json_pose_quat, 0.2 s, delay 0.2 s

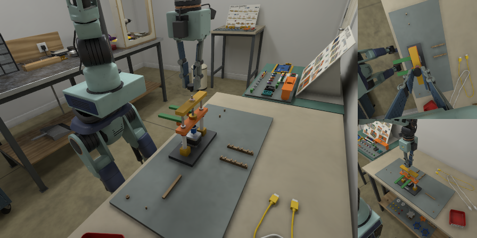R 442 -4 256, 0 0 -100, 100 -1 0, 24. Base. Camera 714 -480 475, -48 70 -53, 85 53 -7
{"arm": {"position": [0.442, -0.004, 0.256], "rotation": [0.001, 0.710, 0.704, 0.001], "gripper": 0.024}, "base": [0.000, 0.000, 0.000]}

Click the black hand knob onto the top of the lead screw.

{"arm": {"position": [0.442, -0.004, 0.249], "rotation": [0.000, 0.710, 0.704, 0.003], "gripper": 0.000}}
